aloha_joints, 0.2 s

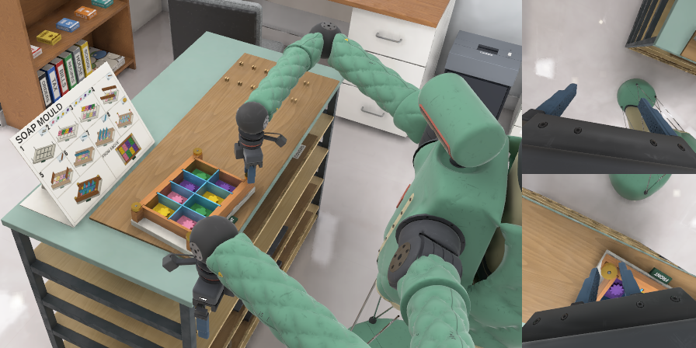R joints 95 40 -89 125 -85 92 54, 592 -68 85, 0 -1 -100, -51 86 -1, 35. L joints 24 116 -8 128 119 -89 30, 467 510 263, 0 0 -100, 0 -100 0, 110. Torso joints 511. Base. Camera 202 1159 1289, 20 -70 -68, -95 -32 5
[0.411, 2.019, -0.134, 2.231, 2.079, -1.550, 0.532, 1.00, 1.661, 0.701, -1.549, 2.186, -1.478, 1.599, 0.948, 0.32, 0.511, 0.000, 0.000, 0.000]

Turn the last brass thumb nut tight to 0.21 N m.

[0.413, 2.019, -0.136, 2.231, 2.079, -1.550, 0.531, 1.00, 1.684, 0.699, -1.526, 2.180, -1.443, 1.620, 0.948, 0.32, 0.511, 0.000, 0.000, 0.000]
